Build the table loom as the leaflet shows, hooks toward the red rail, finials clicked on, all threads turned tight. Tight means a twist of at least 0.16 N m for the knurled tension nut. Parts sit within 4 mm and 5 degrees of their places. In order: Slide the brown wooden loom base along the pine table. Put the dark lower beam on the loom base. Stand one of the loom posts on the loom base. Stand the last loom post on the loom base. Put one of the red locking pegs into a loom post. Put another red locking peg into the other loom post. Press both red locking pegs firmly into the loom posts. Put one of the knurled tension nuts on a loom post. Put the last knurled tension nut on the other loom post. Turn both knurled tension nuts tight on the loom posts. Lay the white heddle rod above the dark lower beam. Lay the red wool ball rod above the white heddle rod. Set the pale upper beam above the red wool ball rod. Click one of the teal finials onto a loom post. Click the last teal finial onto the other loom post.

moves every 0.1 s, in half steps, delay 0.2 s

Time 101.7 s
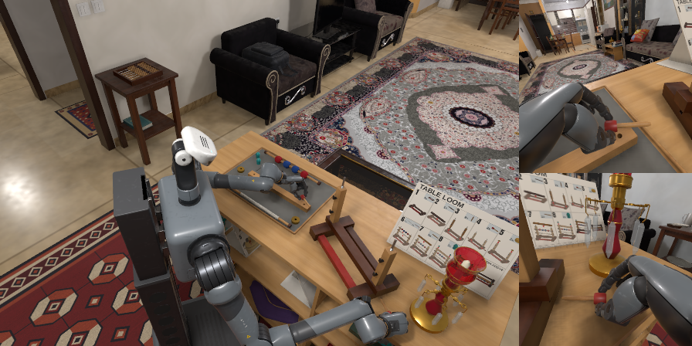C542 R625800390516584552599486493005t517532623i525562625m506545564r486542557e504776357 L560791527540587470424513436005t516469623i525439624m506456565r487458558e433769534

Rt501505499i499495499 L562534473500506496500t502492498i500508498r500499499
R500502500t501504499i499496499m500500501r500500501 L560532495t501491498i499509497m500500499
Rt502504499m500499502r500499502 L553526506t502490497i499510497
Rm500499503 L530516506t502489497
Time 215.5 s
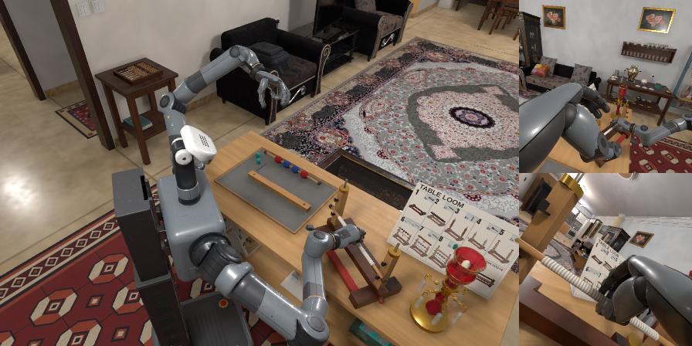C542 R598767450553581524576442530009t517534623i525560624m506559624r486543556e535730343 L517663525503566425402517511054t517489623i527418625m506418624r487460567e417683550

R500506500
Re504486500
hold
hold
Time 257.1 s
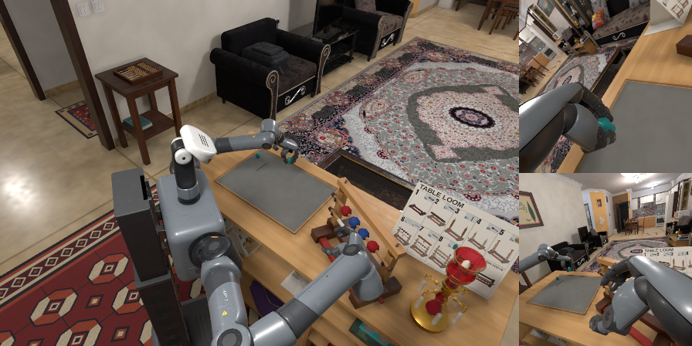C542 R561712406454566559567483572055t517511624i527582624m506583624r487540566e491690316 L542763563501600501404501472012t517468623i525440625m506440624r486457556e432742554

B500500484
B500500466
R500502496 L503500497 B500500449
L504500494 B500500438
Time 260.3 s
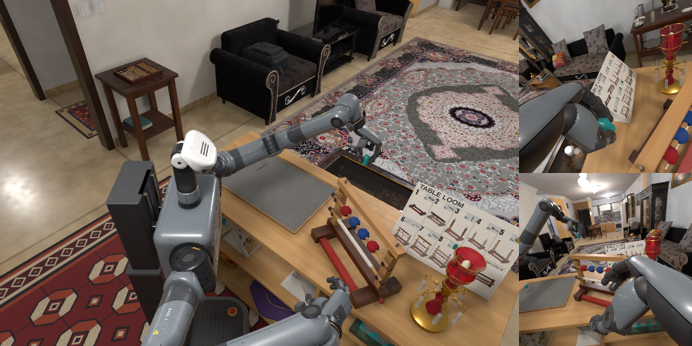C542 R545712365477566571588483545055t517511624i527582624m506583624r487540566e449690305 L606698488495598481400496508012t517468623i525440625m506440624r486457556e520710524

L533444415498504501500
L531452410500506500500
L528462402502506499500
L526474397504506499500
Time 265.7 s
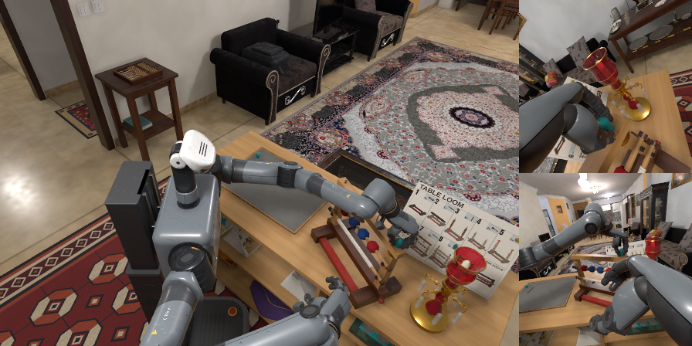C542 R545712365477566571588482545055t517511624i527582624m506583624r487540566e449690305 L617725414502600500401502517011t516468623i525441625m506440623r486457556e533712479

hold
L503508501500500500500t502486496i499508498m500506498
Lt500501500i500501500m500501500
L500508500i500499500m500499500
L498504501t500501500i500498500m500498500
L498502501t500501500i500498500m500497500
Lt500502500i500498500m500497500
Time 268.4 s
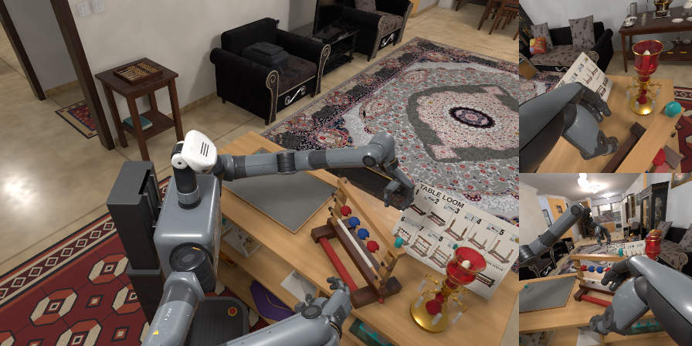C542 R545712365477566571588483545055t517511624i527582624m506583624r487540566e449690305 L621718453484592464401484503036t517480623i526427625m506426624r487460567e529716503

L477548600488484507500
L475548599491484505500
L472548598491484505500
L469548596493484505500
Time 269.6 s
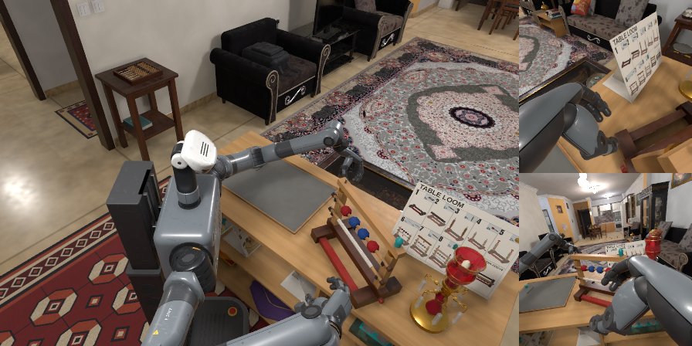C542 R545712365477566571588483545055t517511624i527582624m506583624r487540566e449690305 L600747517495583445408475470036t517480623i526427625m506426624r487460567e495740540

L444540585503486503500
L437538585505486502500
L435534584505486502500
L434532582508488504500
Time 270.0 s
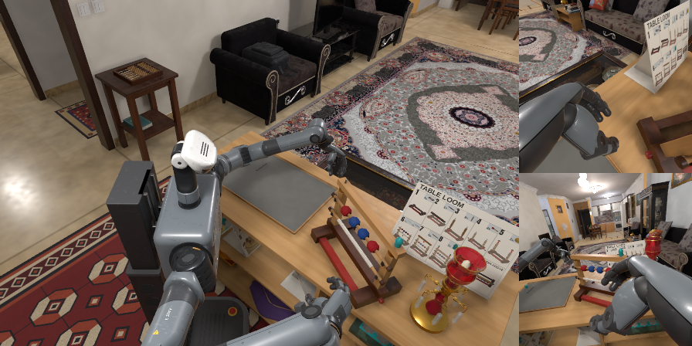C542 R545712365477566571588483545055t517511624i527582624m506583624r487540566e449690305 L588755536500584446412474460036t517480623i526427625m506426624r487460567e479743546

L432532581508488504500
L433532580507488502500
L433532578510488503500
L428530577510488503500
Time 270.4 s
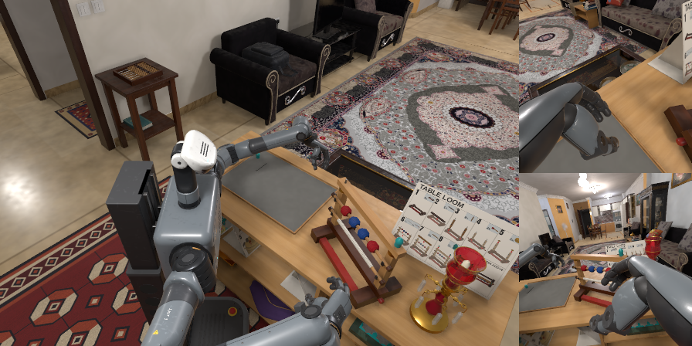C542 R545712365477566571588483545055t517511624i527582624m506583624r487540566e449690305 L573762555504587450417475450036t517480623i526427625m506426624r487460567e465745549

L426528578510488503500
L425524574512488504500
L423520573514490503500
L422518571514492503500
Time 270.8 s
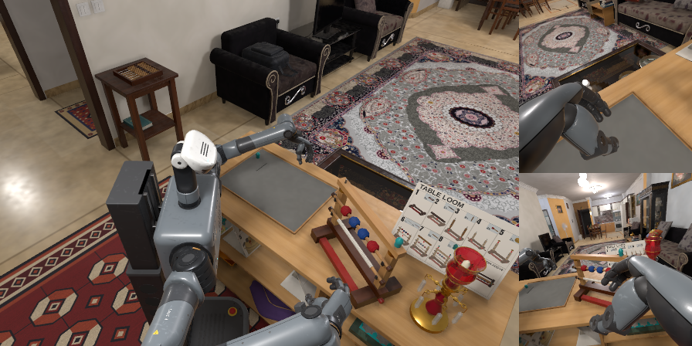C542 R545712365477566571588483545055t517511624i527582624m506583624r487540566e449690305 L557768573507590457423478440036t517480623i526427625m506426624r487460567e451747549

L420520572515490505500
L420520572515490505500
L419518570517492505500
L418520566517492506500
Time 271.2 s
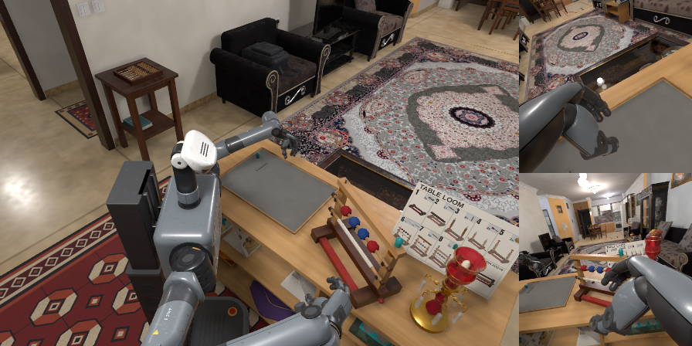C542 R545712365477566571588483545055t517511624i527582624m506583624r487540566e449690305 L540772589508594468428483433036t517480623i526427625m506426624r487460567e440748547

L417520565519492506500e453492489
L417522565522494507500
L417524563522496507500
L420530559522496507500
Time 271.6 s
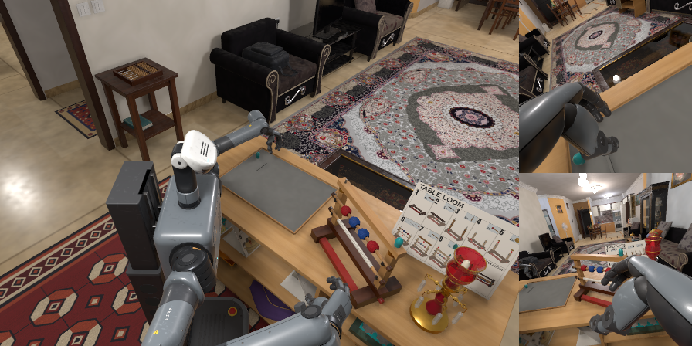C542 R545712365477566571588483545055t517511624i527582624m506583624r487540566e449690305 L522776605506598482433490427036t517480623i526427625m506426624r487460567e430747544

L428538554522496507500
L454552543515496505500i500499500
L476562528508498504500
L492542514
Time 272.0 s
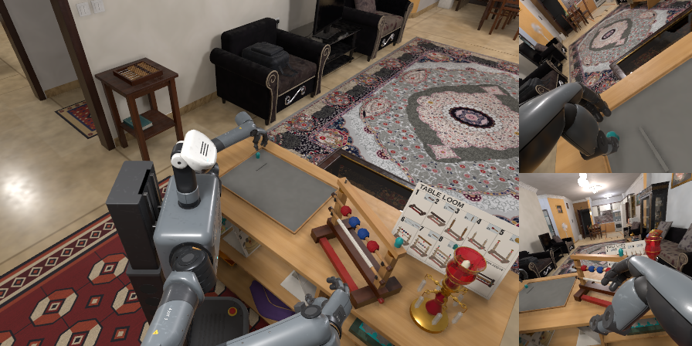C542 R545712365477566571588483545055t517511624i527582624m506583624r487540566e449690305 L505783618501600497435499424036t517480623i526427625m506427624r487460567e423749540

hold
L502502499502500499500
hold
hold
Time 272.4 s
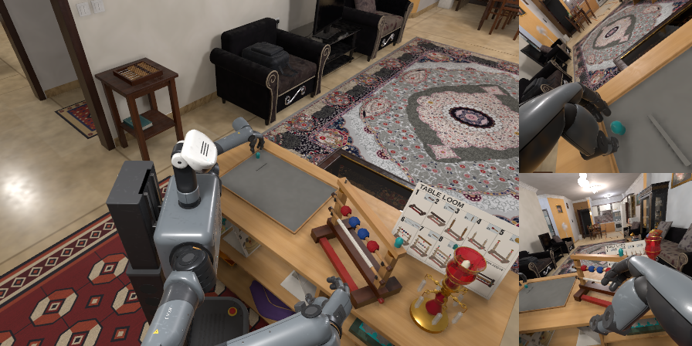C542 R545712365477566571588483545055t517511624i527582624m506583624r487540566e449690305 L503789621500600500435500424037t517480623i526426625m506427624r487460567e424750539

L505524507
L508544510
L510546509
L507542506t500498500i500503500m500502500
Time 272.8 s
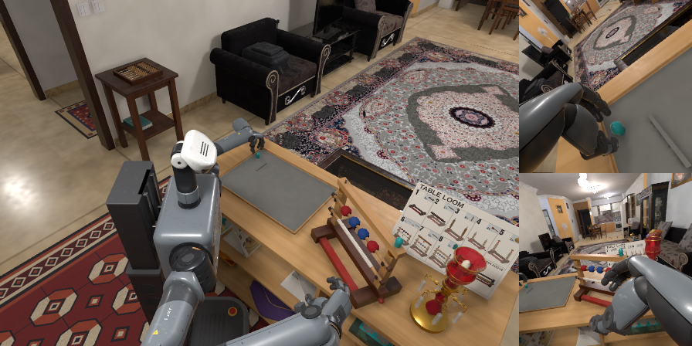C542 R545712365477566571588483545055t517511624i527582624m506583624r487540566e449690305 L504793621500600500435500424037t517480623i526426625m506427624r487460567e426752539

L503536503t500493500i499508500m500508500
L501530502t500489500i499512500m500511500
L501518502t500490500i499512500m500512500
Lt500491500i499506499m500505500
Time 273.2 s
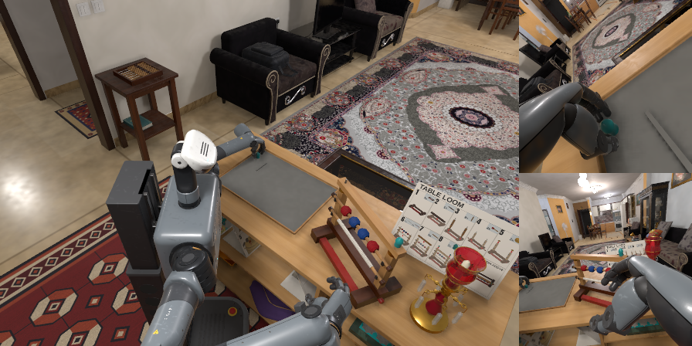C542 R545712365477566571588483545055t517511624i527582624m506583624r487540566e449690305 L505801623500600500435500424028t517476623i526431625m506431624r487460567e428754539

Lt500503500i500501499m500505500
Lt501493498i500506498m500503498r500500499
Lt502483494i499511497m500507496r500500497
Lt502481494
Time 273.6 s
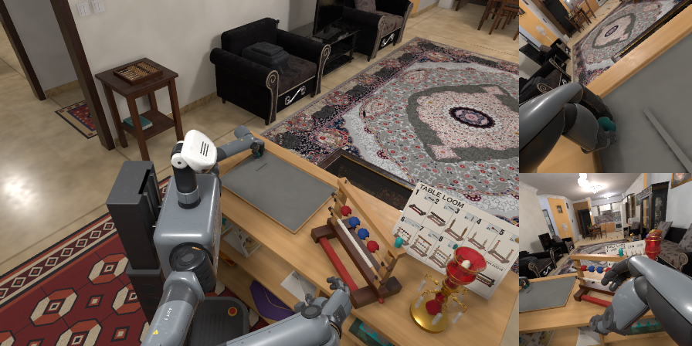C542 R545712365477566571588483545055t517511624i527582624m506583624r487540566e449690305 L505802623500600500435500424016t516471624i525437624m506439625r487460567e428754539

Lt502481494i499511497m500507498r500500497
Lr500500497
Lr500500497
Lm500507497r500500497
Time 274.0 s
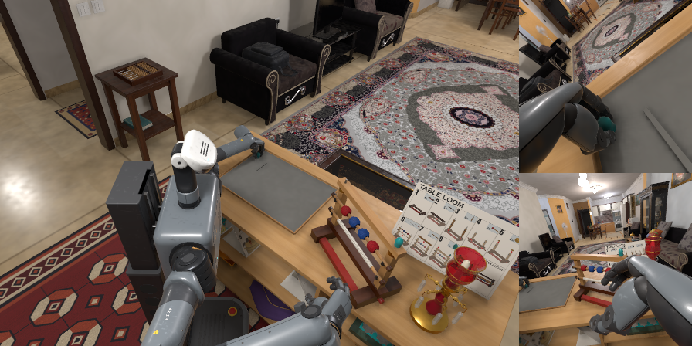C542 R545712365477566571588483545055t517511624i527582624m506583624r487540566e449690305 L505802623500600500435500424013t516469623i525438625m506441624r487460563e428754539

L500498500
L499478498r500499497
L501454497
L511440483500504500500
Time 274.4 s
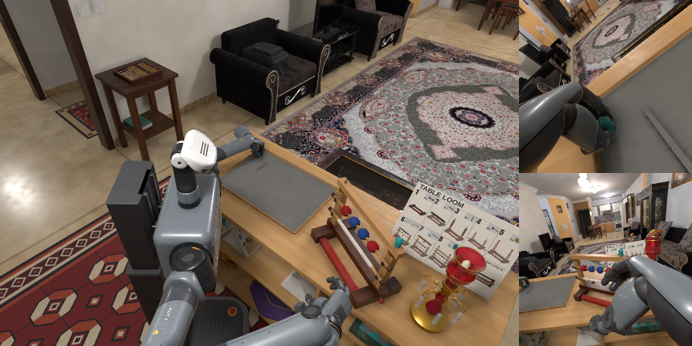C542 R545712365477566571588483545055t517511624i527582624m506583624r487540566e449690305 L505801623500600500435500424012t516469623i525439625m506441624r487460560e428754539

L521438465498508501500m500506497r500499498e484474510
L535442445498512501500t503481494i499512496m500507497
L547450430500516500500t503479492i499514495m500508496r500499499
L553454423500518500500t504476491i499515495m500509496
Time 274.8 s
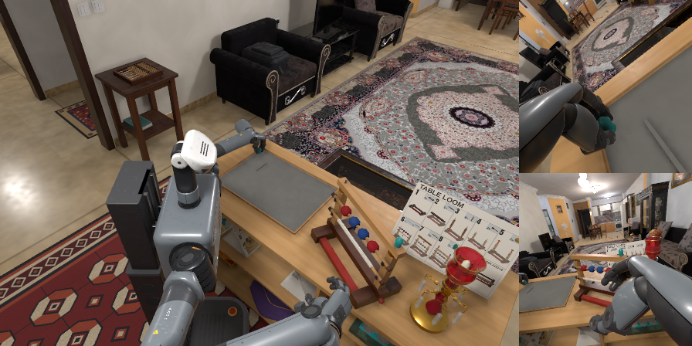C542 R545712365477566571588483545055t517511624i527582624m506583624r487540566e449690305 L508788617500600500432500426012t516469623i525439625m506441624r487458557e425750540

L552454421500518500500t504475490i499516494m500510495
L551454419500518500500
L551454419498518501500
L552454421498518501500
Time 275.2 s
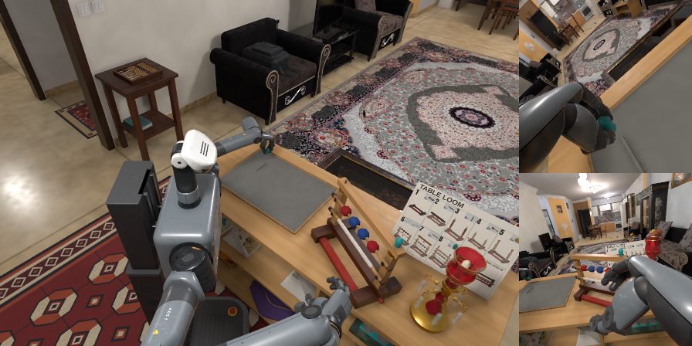C542 R545712365477566571588483545055t517511624i527582624m506583624r487540566e449690305 L520777600500600501423501436012t517468623i525438625m506441624r486458556e424749540

L554454421498520501500t504477491e518480521
L554456421498520501500e523478523
L552454421500518500500t503478492i499516494m500509496e530480523
L552454421499518498500
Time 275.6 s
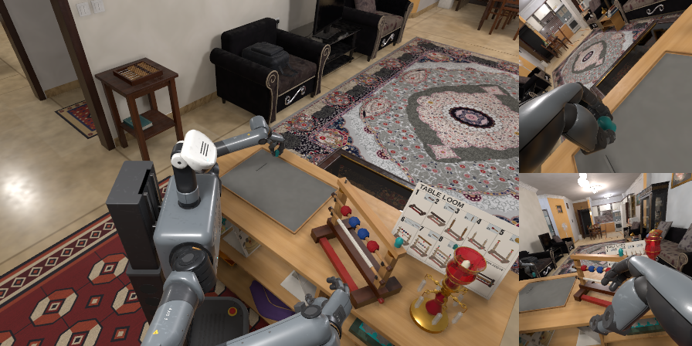C542 R545712365477566571588483545055t517511624i527582624m506583624r487540566e449690305 L531767582499600500415500448011t517468623i525438625m506441624r486458556e429745544

L552454421497518499500
L550454422498518501500
L550454422500518500500t503481493i499514495m500507497
L552454421500518500500t503483494i499513495m500506497
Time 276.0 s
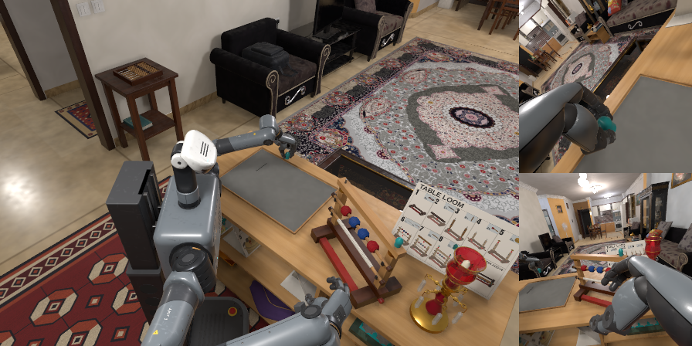C542 R545712365477566571588483545055t517511624i527582624m506583624r487540566e449690305 L542756564500600500408500460012t517468623i525439625m506441624r486458556e437741549

L552454421500518500500t502486496i499511496m500504498
L551454419499518498500t503483495i499512496m500506498e557448522
L551454419499518498500t503479493i499514495m500507497
L551454419499520498500t504475490i499516494m500509496
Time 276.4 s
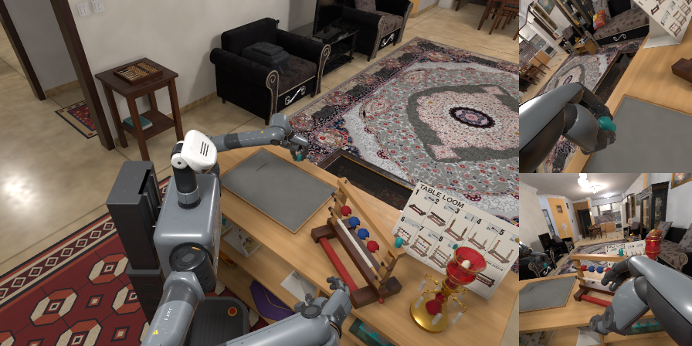C542 R545712365477566571588483545055t517511624i527582624m506583624r487540566e449690305 L554746547499600501404500473012t517469623i525439625m506441624r486458556e449732554

L552454421497520499500
L554454421497518499500t503476491
L552454421499518498500
L546458428499516498500e548408491
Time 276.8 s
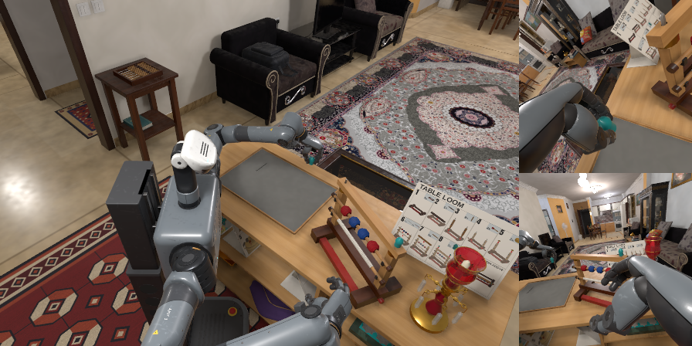C542 R545712365477566571588483545055t517511624i527582624m506583624r487540566e449690305 L565735529499600500401499487011t517468623i525438625m506441624r486458556e463717556

L540462441497514499500e553452489
L539464443497514499500t504478492i499515494m500508496e574508486
L545462432497516499500t503482494i499513495m500506497
L551458424499516498500t503486495i499511496m500504498
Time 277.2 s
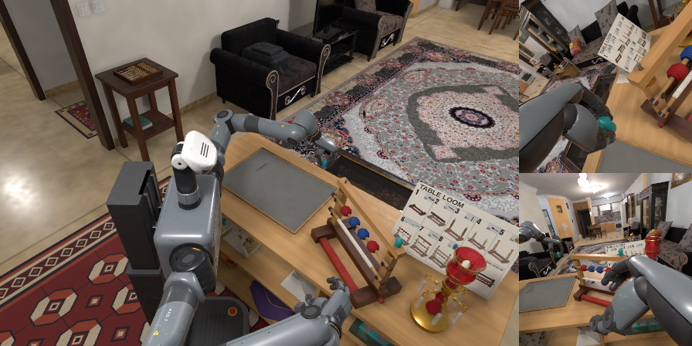C542 R545712365477566571588482545055t517511624i527582624m506583624r487540566e449690305 L574726514499600500400499499012t516468623i525439625m506441624r486458556e476708554

L552454417499518498500
L548464421499518498500t502485495i499512496m500505498
L537494439501514497500t502483495
L526518461499510498500i499513496
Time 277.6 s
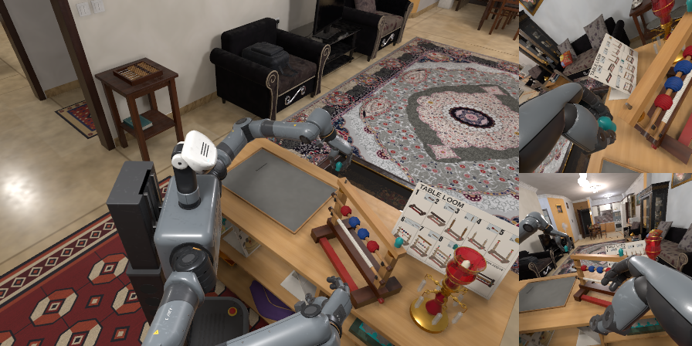C542 R546712365477566571588483545055t517511624i527582624m506583624r487540566e449691305 L586716497499600500401499511012t517469623i525438625m506441624r486458556e497712545

L511518483
hold
hold
L500502500i499512496
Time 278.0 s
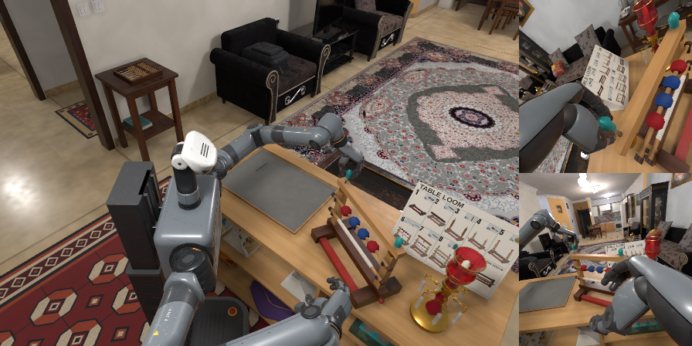C542 R545712365477566571588483545055t517511624i527582624m506583624r487540566e449691305 L590718490500600500402500518012t517469623i525439625m506441624r486458556e502713542

L500504500
L498508501
L498510501502498499500
L497510499t503484495
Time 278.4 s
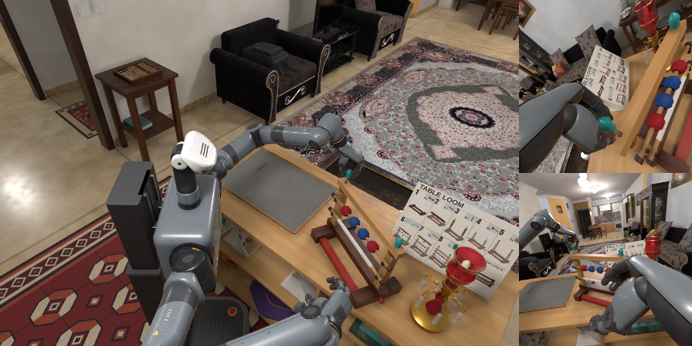C542 R545712365477566571588483545055t517511624i527582624m506583624r487540566e449691305 L590718490500600500402500517012t517469623i525439625m506441624r486458556e501714543

L497512499
L498512501
L499512503
L500512500
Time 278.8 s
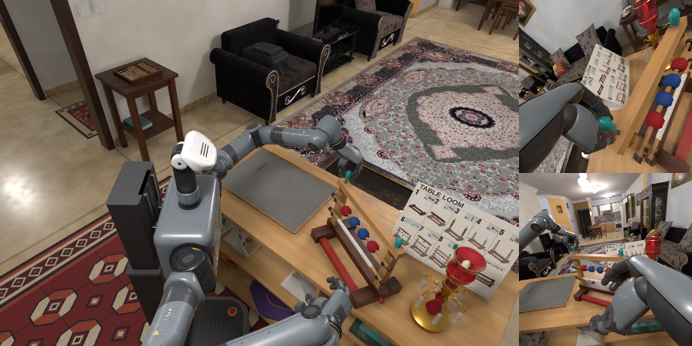C542 R545712365477566571588483545055t517511624i527582624m506583624r487540566e449691305 L590720490500600501401500517012t517469623i525439625m506441624r486458556e501714543

L500512500
L500512500
L500512500
L500512500
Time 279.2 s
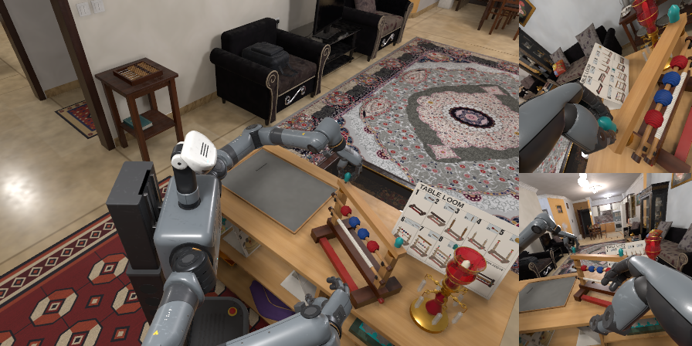C542 R545712365477566571588483545055t517511624i527582624m506583624r487540566e449691305 L590722490500600501401500517012t517469623i525439625m506441624r486458556e500715543

L500512500
hold
hold
Lt502483494m500504498
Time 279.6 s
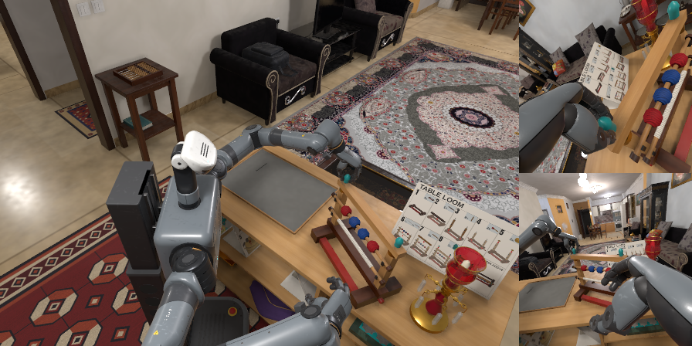C542 R545712365477566571588483545055t517511624i527582624m506583624r487540566e449691305 L590724490500600501401500517012t517469623i525439625m506441624r486458556e500716544

L501508502
L501514502
L500518500t502481494i499514495m500506498
L500520500t503478492i499515494m500507497
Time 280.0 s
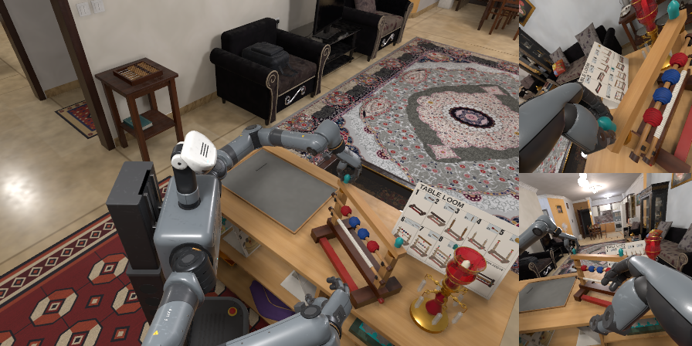C542 R545712365477566571588483545055t517511624i527582624m506583624r487540566e449691305 L590724490501600500401501517012t517469623i525439625m506441624r486458556e499716544

L503522501t503475491i499516494m500508497
L503524501i499516494
L501526502
L501526502t505475490
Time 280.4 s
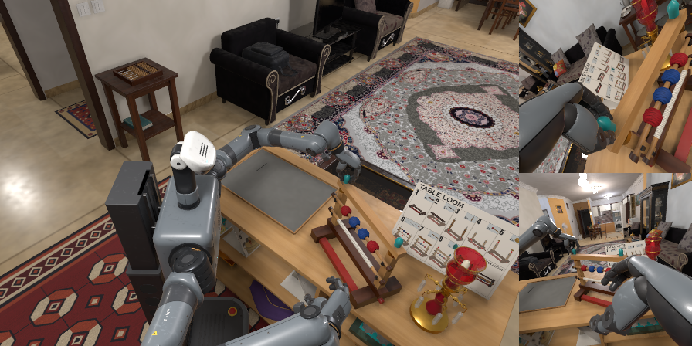C542 R545712365477566571588482545055t517511624i527582624m506583624r487540566e449691305 L590725490501600500401501516011t516468623i525439625m506442623r486458556e499716544

hold
L503524501
L503526501
L503528501
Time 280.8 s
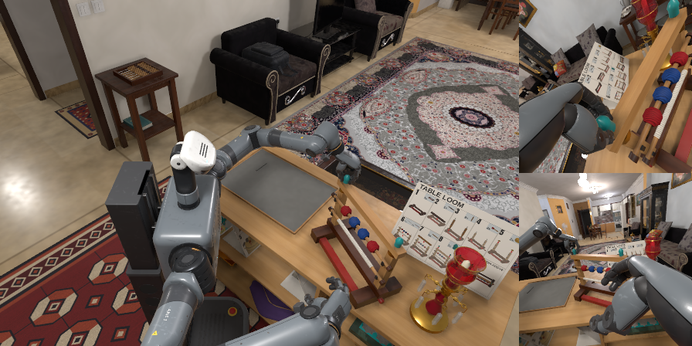C542 R545712365477566571588482545055t517511624i527582624m506583624r487540566e449691305 L590726490502600500401502516010t515468622i525439625m506443623r486458556e499717544

hold
L503530501t505476491i499515495m500509496
hold
hold
L503532501
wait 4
L503508501500500500500t503484495i499510497m500506497
Lt501496499i500502499m500501499
L502506499t500501500i500499500m500499500
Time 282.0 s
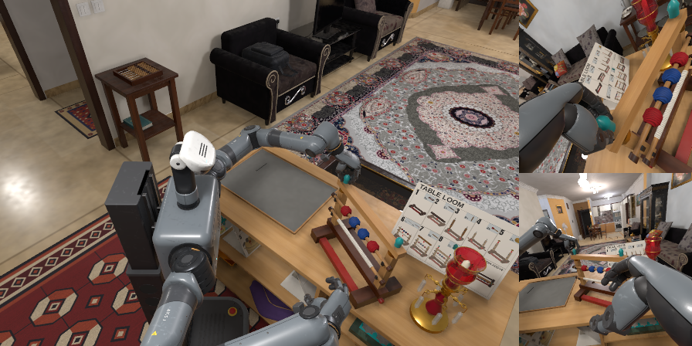C542 R545712365477566571588482545055t517511624i527582624m506583624r487540566e449691305 L589726490502600500401502516010t515468622i525439625m506443623r486458556e498717544

L497502499t500501500m500499500
Lt500501500i500498500m500498500
L500502500t500502500i500498500m500497500
Lt501507500i501493500m500490501r500501502
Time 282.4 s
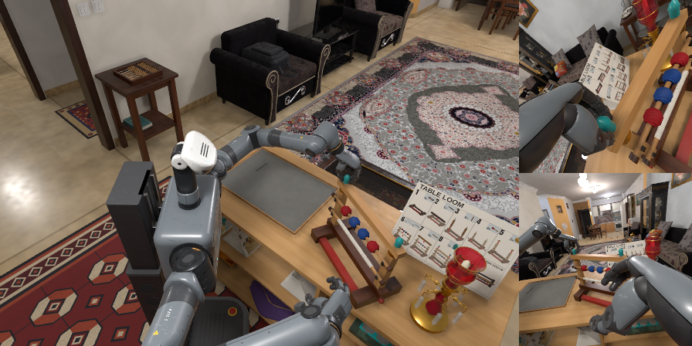C542 R545712365477566571588483545055t517511624i527582624m506583624r487540566e449691305 L590725490502600500401502516014t515470623i525437625m506442623r486458556e498717544

Lt501512500i501490500m500486501r500501505
Lt502508501i501492500m500489501r500500506
Lt501503501r500501506
Lr500501505
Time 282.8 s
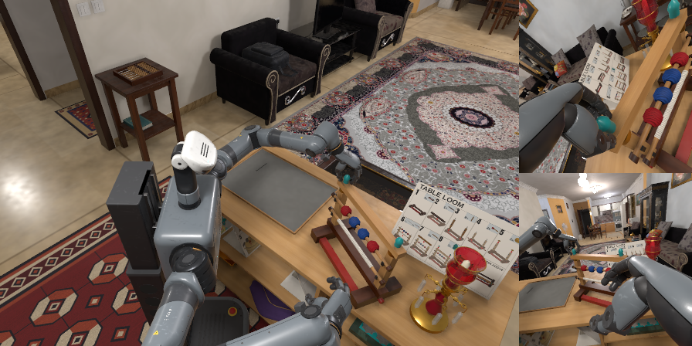C542 R545712365477566571588483545055t517511624i527582624m506583624r487540566e449691305 L590725490502600500401502516032t516479623i526429625m506430624r487459560e498717544

Lr500501504
L500498500
L500476500
L498454501t500502500i500498500m500497501
